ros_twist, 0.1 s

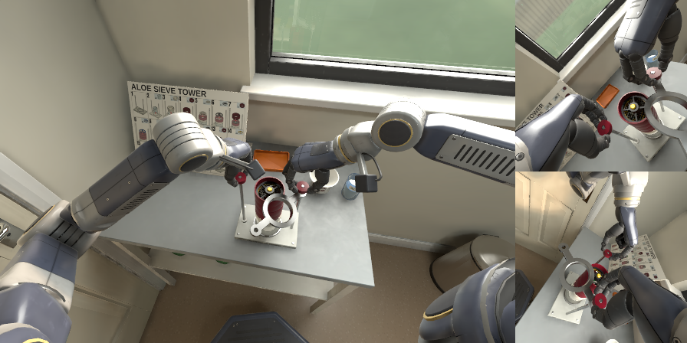R 399 -138 245, 0 0 -100, 42 91 0, 20, tips 16 29 124, 25 62 125, 5 66 125, -10 42 58, -22 41 52. L 442 9 244, 0 0 -100, -87 50 0, 19, tips 14 -29 123, 23 -66 125, 5 -61 124, -10 -42 58, -22 -41 52. Base. Head -5 52. Camera 109 -7 684, 62 -6 -79, -9 -100 0

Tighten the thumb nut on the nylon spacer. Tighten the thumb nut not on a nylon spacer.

right_twist: {linear: {x: -0.004, y: 0.007, z: -0.003}, angular: {x: 0.01, y: 0.02, z: -0.69}}
right_gripper: {position: 0.002}
right_thumb: {thumb_x: 0.000, thumb_y: 0.000, thumb_z: 0.000}
right_index: {index_x: 0.000, index_y: 0.000, index_z: 0.000}
right_middle: {middle_x: 0.002, middle_y: -0.018, middle_z: -0.002}
right_ring: {ring_x: 0.000, ring_y: 0.000, ring_z: 0.000}
right_little: {little_x: 0.000, little_y: 0.000, little_z: 0.000}
left_twist: {linear: {x: 0.004, y: -0.001, z: 0.005}, angular: {x: 0.01, y: 0.00, z: -0.69}}
left_gripper: {position: 0.003}
left_thumb: {thumb_x: 0.000, thumb_y: 0.000, thumb_z: 0.000}
left_index: {index_x: -0.004, index_y: 0.028, index_z: 0.000}
left_middle: {middle_x: -0.001, middle_y: 0.012, middle_z: 0.001}
left_ring: {ring_x: 0.000, ring_y: 0.000, ring_z: 0.000}
left_little: {little_x: -0.004, little_y: 0.001, little_z: -0.010}
cmd_vel: {linear: {x: 0.000, y: 0.000}, angular: {z: 0.00}}
head: {pan: 0.00, tilt: 0.00}
